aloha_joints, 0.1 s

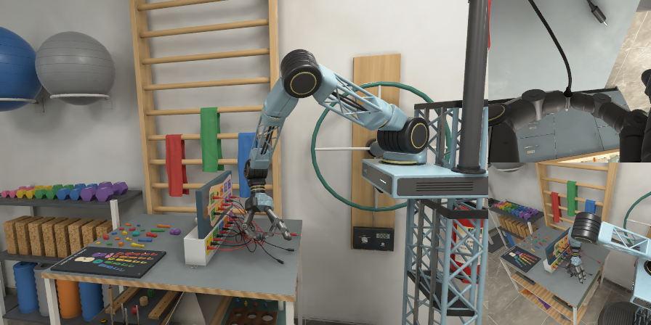R joints -33 61 -46 117 -98 -66 -59, 598 77 926, -8 43 -90, -98 15 16, 4, tips 0 -17 158, 30 99 174, 0 11 161, -30 101 174. Torso joints 664. Camera 542 1211 1394, 10 -98 -15, -99 -10 -4
[-0.568, 1.063, -0.794, 2.039, -1.704, -1.145, -1.026, 0.03, 0.000, -0.017, 0.158, 0.030, 0.099, 0.174, 0.000, 0.011, 0.161, -0.030, 0.101, 0.174, 0.664]

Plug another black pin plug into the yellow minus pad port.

[-0.549, 1.003, -0.860, 2.088, -1.693, -1.182, -0.818, 0.00, 0.000, -0.004, 0.151, 0.030, 0.099, 0.174, 0.000, -0.008, 0.149, -0.030, 0.100, 0.174, 0.664]
